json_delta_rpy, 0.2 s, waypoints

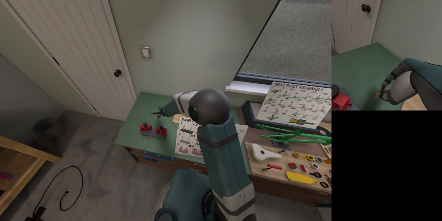R 427 465 163, -18 24 -95, 90 44 -6, 2, tips 15 34 124, 16 58 125, 7 45 62. Base. Head 25 52. Camera 8 205 858, 56 26 -79, 42 -91 0

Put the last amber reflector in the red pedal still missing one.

{"arm": {"position": {"x": -43.4, "y": 16.5, "z": 7.9}, "rotation": {"roll": 0.0, "pitch": 1.1, "yaw": 3.0}, "grip": 0.00, "thumb": {"thumb_x": 1.1, "thumb_y": 11.0, "thumb_z": -3.5}, "index": {"index_x": 1.7, "index_y": -11.5, "index_z": -3.9}, "middle": {"middle_x": 0.0, "middle_y": 0.0, "middle_z": -0.1}}, "base": {"forward": 0.1, "left": 0.0, "turn_left": 0.0}}
